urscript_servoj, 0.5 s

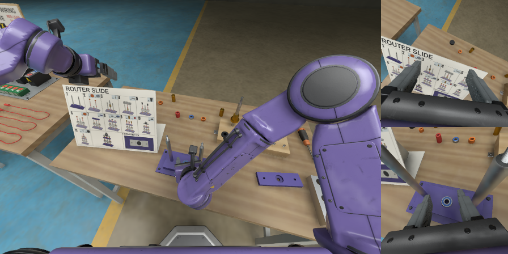R joints 127 -3 51 132 23 80 119, 402 17 100, 76 14 -64, 17 -98 -1, 52. L joints 161 59 38 111 71 70 31, 573 311 371, 71 5 -71, 7 -100 0, 94. Torso joints 684. Base. Head 0 50. Camera 127 0 636, 64 0 -77, 0 -100 0
servoj([2.2099, -0.0472, 0.8823, 2.3028, 0.3975, 1.4040, 2.0699]) # right
rq_move(113) # right
servoj([2.8089, 1.0224, 0.6587, 1.9445, 1.2349, 1.2267, 0.5343]) # left
rq_move(0) # left
set_torso([0.684])
set_base([0.000, 0.000, 0.0000])
set_head([-0.0010, 0.8720])

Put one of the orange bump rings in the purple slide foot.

servoj([2.4865, 0.1979, 1.1636, 2.3171, 0.8866, 1.4724, 1.7245]) # right
servoj([2.8080, 1.0218, 0.6587, 1.9445, 1.2348, 1.2262, 0.5350]) # left
set_base([0.000, 0.000, -0.0001])
